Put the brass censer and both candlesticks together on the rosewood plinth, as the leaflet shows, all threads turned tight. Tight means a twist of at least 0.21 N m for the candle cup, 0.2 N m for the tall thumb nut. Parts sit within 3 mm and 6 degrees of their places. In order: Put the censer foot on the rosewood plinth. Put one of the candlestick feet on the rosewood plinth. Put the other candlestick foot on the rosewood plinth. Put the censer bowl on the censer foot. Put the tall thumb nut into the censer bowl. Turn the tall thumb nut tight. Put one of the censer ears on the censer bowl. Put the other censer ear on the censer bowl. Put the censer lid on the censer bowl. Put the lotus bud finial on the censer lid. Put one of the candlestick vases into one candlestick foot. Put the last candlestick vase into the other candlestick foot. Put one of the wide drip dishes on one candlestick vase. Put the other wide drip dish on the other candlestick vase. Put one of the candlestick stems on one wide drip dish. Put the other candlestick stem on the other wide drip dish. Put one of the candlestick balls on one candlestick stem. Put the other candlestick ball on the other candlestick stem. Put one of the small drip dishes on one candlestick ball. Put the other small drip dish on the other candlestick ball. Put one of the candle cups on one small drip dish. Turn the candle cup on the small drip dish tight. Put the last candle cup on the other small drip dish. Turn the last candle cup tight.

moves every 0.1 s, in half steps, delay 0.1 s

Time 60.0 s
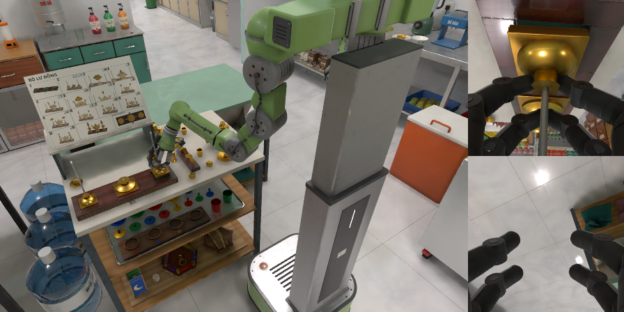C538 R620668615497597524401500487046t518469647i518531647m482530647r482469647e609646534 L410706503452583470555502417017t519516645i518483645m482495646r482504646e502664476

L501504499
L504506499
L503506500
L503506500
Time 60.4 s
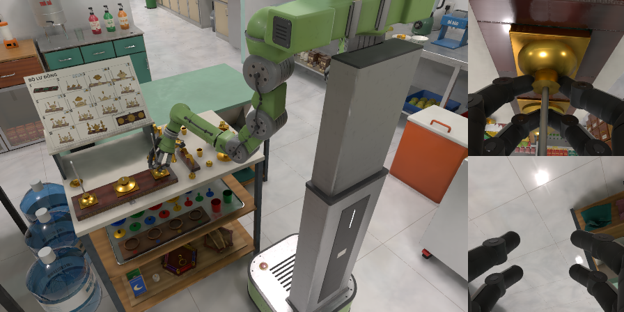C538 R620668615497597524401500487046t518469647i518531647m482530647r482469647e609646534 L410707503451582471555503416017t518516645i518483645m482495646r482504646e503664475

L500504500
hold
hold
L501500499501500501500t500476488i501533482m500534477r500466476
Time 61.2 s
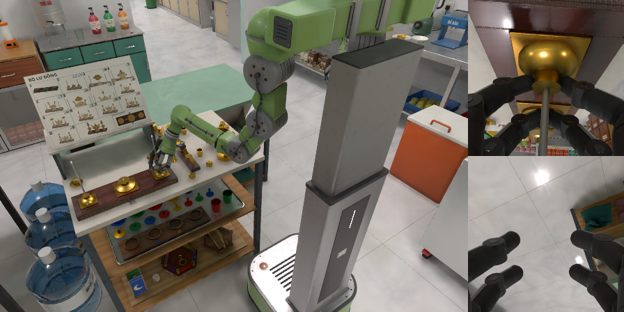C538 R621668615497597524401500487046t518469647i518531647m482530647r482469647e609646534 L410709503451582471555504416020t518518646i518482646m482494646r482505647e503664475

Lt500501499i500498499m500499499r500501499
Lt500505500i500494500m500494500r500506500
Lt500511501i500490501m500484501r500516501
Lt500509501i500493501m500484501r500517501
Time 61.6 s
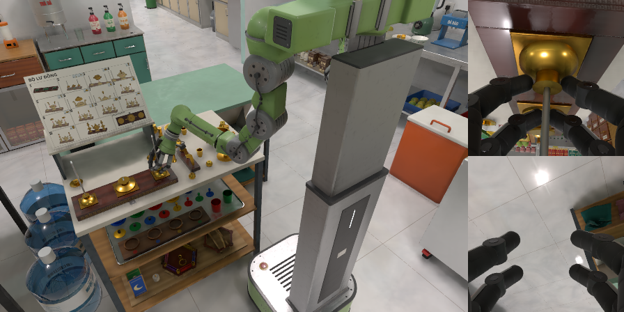C538 R621668615497597524401500487046t518469647i518531647m482530647r482469647e609646534 L410709503451582471555504416026t518521645i518479645m482491646r482508646e503664475

Lt500503501i500497501r500513500
L503494500t500500501i500499500m500493500r500508499
L514476506t500505500i500494500m500490500r500510500
L529456514501500499500t500512500i500488500m500486500r500514500
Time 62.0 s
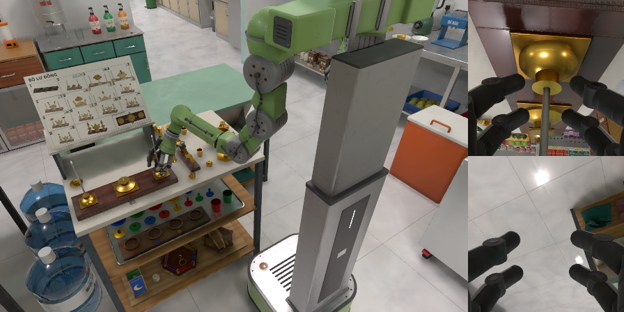C538 R621668615497597524401500487046t518469647i518531647m482530647r482469647e609646534 L411709503451582471555503416040t518529647i518473647m482475647r482525647e503664475

L549444531503500495500t500516500i500484500m500483500r500517500
L565444549505500488500t500517500i500482500m500482500r500518500
L575454567509500484500t500517500i500482500m500482500r500518500
L579470574510498481500t500517500i500482500m500481500r500518500
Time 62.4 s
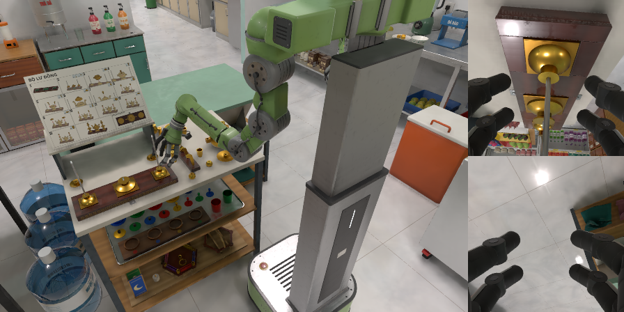C538 R621668615497597524401500487046t518469647i518531647m482530647r482469647e609646534 L421697512455585474554503416078t518548647i518454647m482455647r482545647e505662477

L583480578511498479500t500516500i500484500m500483500r500517500
L582486580511500477500t500509499
L583490578511500477500m500495499
L583492578513500478500
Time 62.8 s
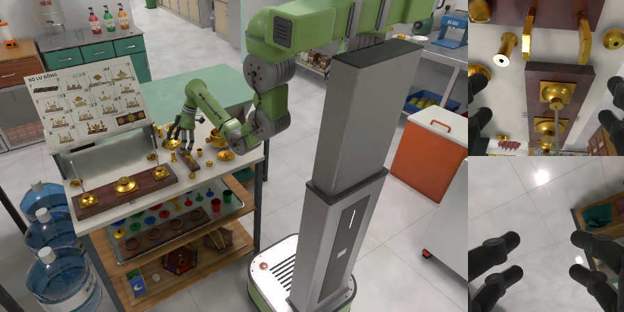C538 R621668615497597524401500487046t518469647i518531647m482530647r482469647e609646534 L436694526465592480555503417112t518565647i518437647m482437647r482563647e504660482

L583492578514500477500
L583490578514500477500
L583488578513500478500
L583486578513500478500t500499500
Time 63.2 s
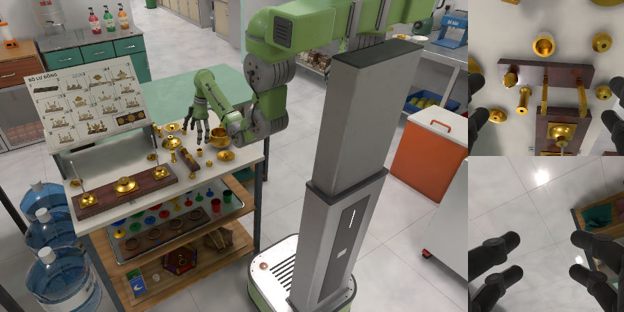C538 R621668615497597524401500487046t518469647i518531647m482530647r482469647e609646534 L453693543479597489556502417114t518565646i518436647m482436646r482565647e504657489

L580486578513500478500
L581490575511500479500
L567506563508498482500
L553524547506498486500
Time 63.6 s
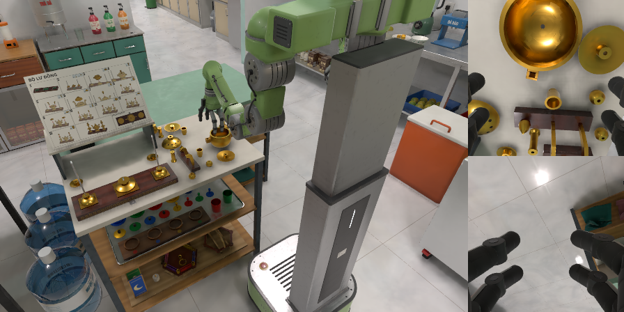C538 R621668615497597524401500487046t518469647i518531647m482530647r482469647e609646534 L469690560493600496556501417113t518564646i518436647m482436646r482565647e505654497

L528536526506500492500
L509538508
L500526497
L499510496501500499500
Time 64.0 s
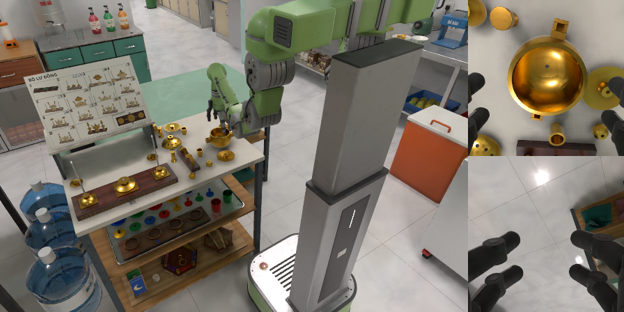C538 R621668615497597524401500487046t518469647i518531647m482530647r482469647e609646534 L476697568499600500556500417113t518564646i518436647m482436646r482565647e505656499

hold
hold
hold
hold
Le502482493
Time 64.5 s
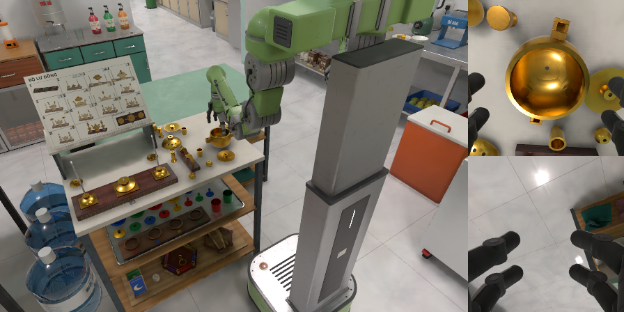C538 R621668615497597524401500487046t518469647i518531647m482530647r482469647e609646534 L476698567500600500556500417113t518564646i518436647m482436646r482565647e505657499

L499500496
hold
hold
L500498497
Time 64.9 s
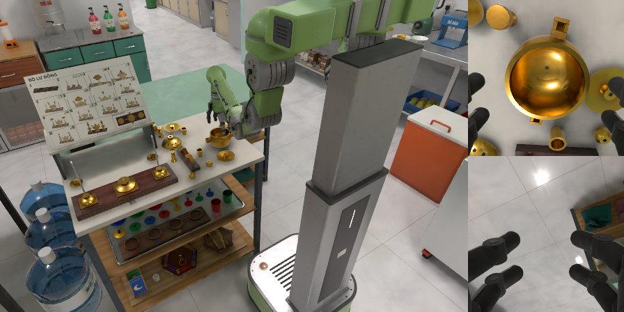C538 R621668615497597524401500487046t518469647i518531647m482530647r482469647e609646534 L476698567500600500556500417113t518564646i518436647m482436646r482565647e505656499

hold
L500506497
L502518496
L502528496
L501532499
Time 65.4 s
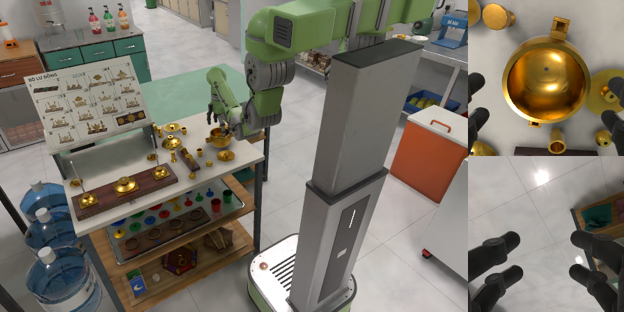C538 R621668615497597524401500487046t518469647i518531647m482530647r482469647e609646534 L476701567500600500556500417113t518564646i518436647m482436646r482565647e506657498

L501532499
L500526497
L500520497
L500516497
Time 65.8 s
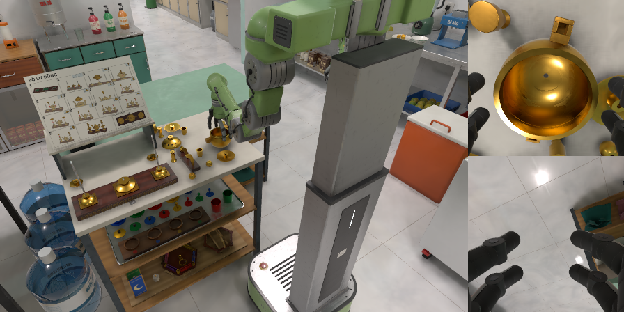C538 R621668615497597524401500487046t518469647i518531647m482530647r482469647e609646534 L476707567500600500556500417113t518564646i518436647m482436646r482565647e506659497

L500510497
hold
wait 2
Lt500494500i500505499m500506500r500496499
Lt500489500i500510499m500512500r500490499
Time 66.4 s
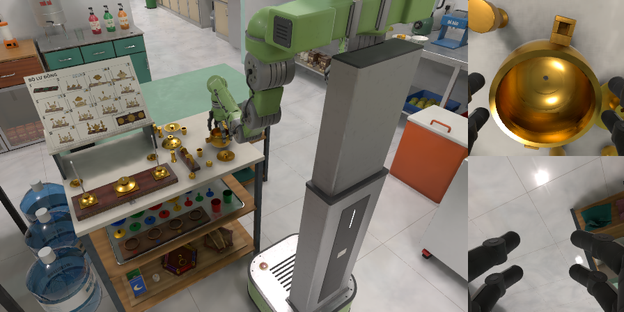C538 R621668615497597524401500487046t518469647i518531647m482530647r482469647e609646534 L476709567500600500556500417113t518564646i518436647m482436646r482565647e506659497

Lt500489500i500511500m500513500r500489500
Lt500492500i500513500m500513500r500488500
Lt500495500i500506500m500506500r500494500
Lt500496500i500501500m500501500r500495500
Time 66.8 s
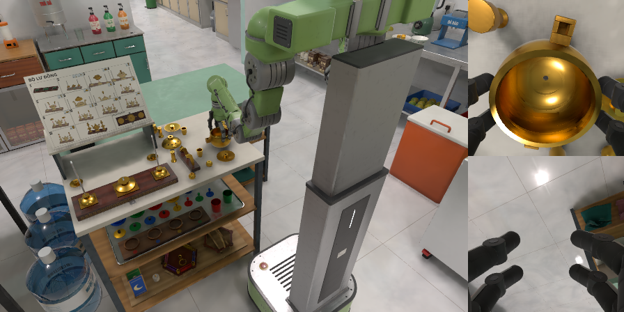C538 R621668615497597524401500487046t518469647i518531647m482530647r482469647e609646534 L476709567499600500556500417089t518553646i518448646m482449646r482553647e506659497

Lt500501501i500510500m500510500r500491500
Lt500486501i500531497m500531497r500470497
Lt500471498i500550489m500550489r500453490
Lt500466495i500553486m500553485r500447486
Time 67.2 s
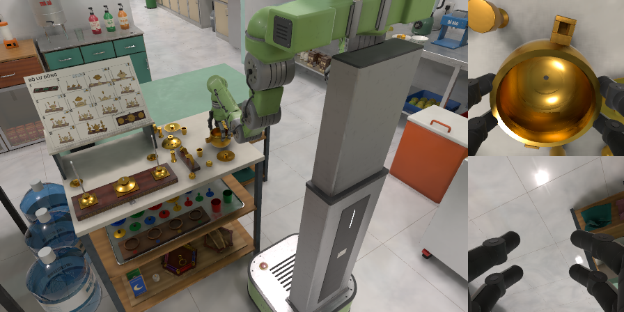C538 R621668615497597524401500487046t518469647i518531647m482530647r482469647e609646534 L476709567499600500556501417084t518551647i518452646m482452646r482549646e506659497

Lt500467495i500550486m500550486r500448486
Lt500470496i500547488m500547487r500451488
Lt499473497i500543490m500543489r500455490
Lt499477498i500538492m500538492r500459492
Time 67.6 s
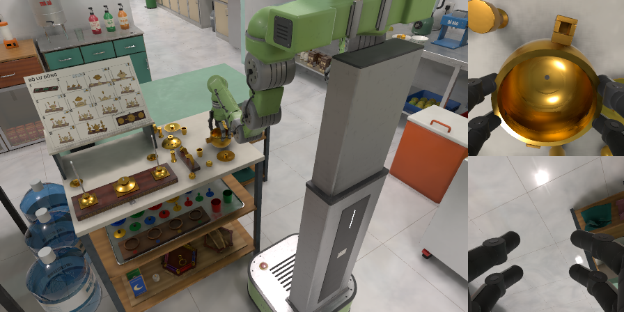C538 R621668615497597524401500487046t518469647i518531647m482530647r482469647e609646534 L477709567499600500556501417082t519550647i518453647m482453647r482549646e507659497

Lt499480499i500534494m500534494r500464494
L496488498t499484500i500529496m500529496r500468496
L492462497t499485500i500527497m500527497r500470497
L472438490501498499500r500471497
L442428477501496499500
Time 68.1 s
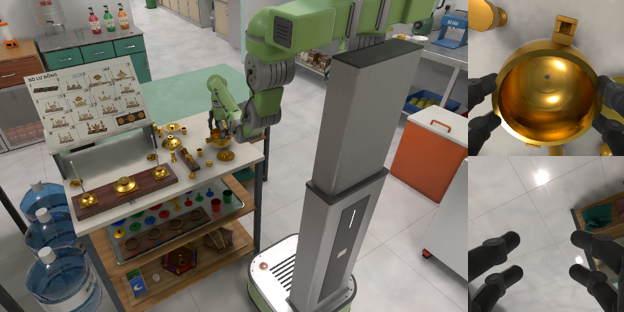C538 R621668615497597524401500487046t518469647i518531647m482530647r482469647e609646534 L476707566500600500556500417083t519551647i518453647m482453647r482549647e506659497

L417432461500496500500t500483500i500528497m500529496r500469497
L403442455500496500500i500529496r500468496
L398452454
L396456456500496500500t499482499i500530496m500530495r500467496
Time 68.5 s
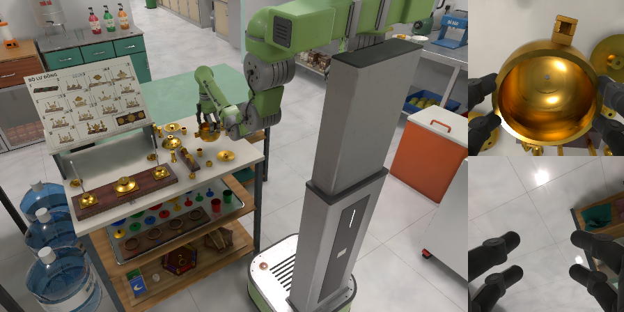C538 R621668615497597524401500487046t518469647i518531647m482530647r482469647e609646534 L461695560500600500558500419083t519551647i518452647m482453647r482549647e500655497

L398456457
L399458456500496503500
L401458455500496503500
L402456450499494501500
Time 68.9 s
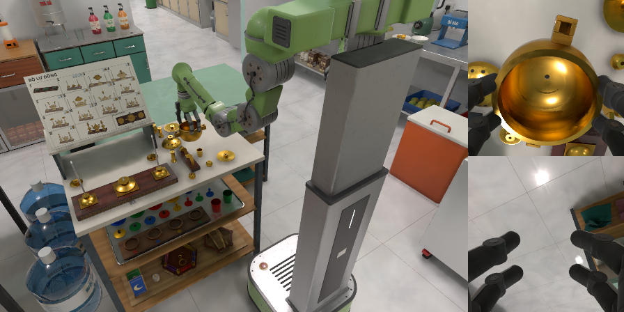C538 R620668615497597524401500487046t518469647i518531647m482530647r482469647e609646534 L440687551500600500560500420083t519551647i518452647m482453647r482549647e490650496

Re500502503 L404454449500494500500e445454495
Re500504503 L404456446501496501500e445454493
L407456444500496503500
L411456440500496503500
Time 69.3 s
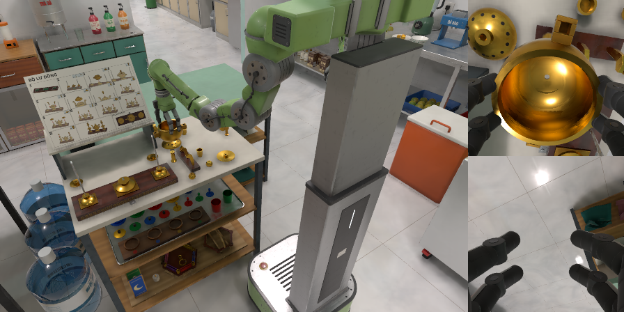C538 R620668615497597524401500487046t518469647i518531647m482530647r482469647e610646534 L418679538500600500563500422083t519551647i518452647m482453647r482549647e475639494

L415456434500494503500
L419462425
L426472416500496500500
L430482410500496500500
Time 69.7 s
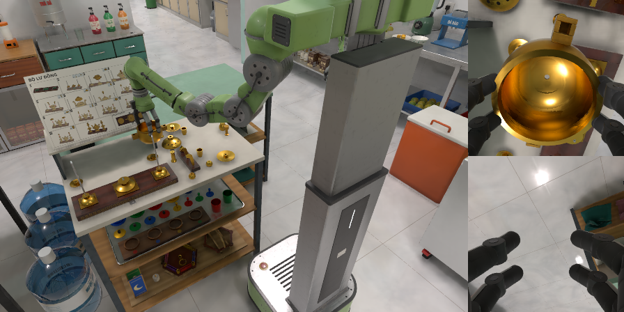C538 R620668615497597524401500487046t518469647i518531647m482530647r482469647e610646534 L400672524500600500566500424083t519551647i518452647m482453647r482549647e465632489

L439492404499496501500
L446502401500496503500
L453514400500496503500
L458522398500496503500
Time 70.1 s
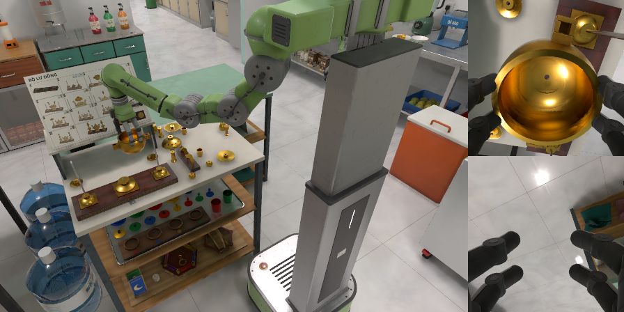C538 R620668615497597524401500487046t518469647i518531647m482530647r482469647e610646534 L389673506500600500567500426083t519551647i518452647m482453647r482549647e459631482

L467532409500496500500
L476538428500496500500
L487540455
L498540480
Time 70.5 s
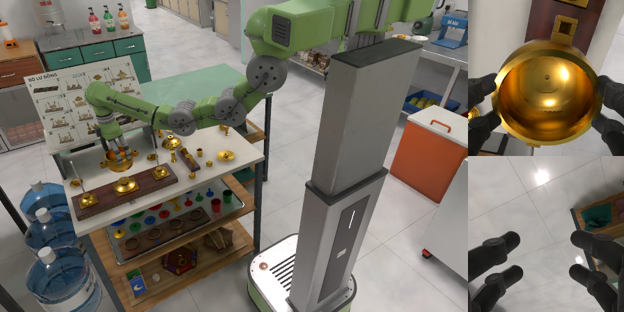C538 R620668615497597524401500487046t518469647i518531647m482530647r482469647e610646534 L381680487500600500569500428083t519551647i518452647m482453647r482549647e456632473

L506528498
L507510502
hold
hold
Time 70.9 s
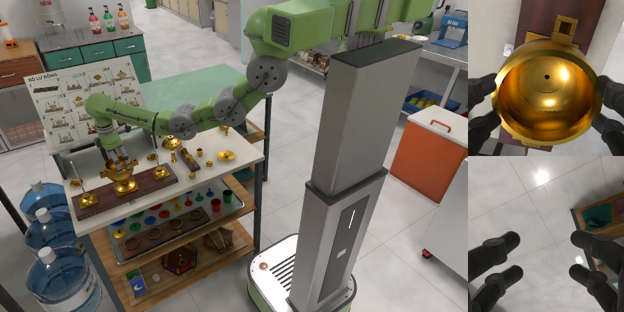C538 R620668615497597524401500487046t518469647i518531647m482530647r482469647e610646535 L380688485500600500570500428083t519551647i518452647m482453647r482549647e456635472

hold
hold
hold
L507490502i501530496m501530495r501468496
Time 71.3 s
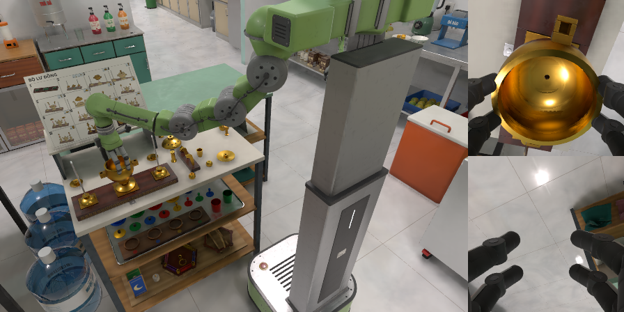C538 R620668615497597524401500487046t518469647i518531647m482530647r482469647e610646534 L380688485500600500570500428083t519551647i518452647m482453647r482549647e456635472

hold
hold
hold
L503490500
hold
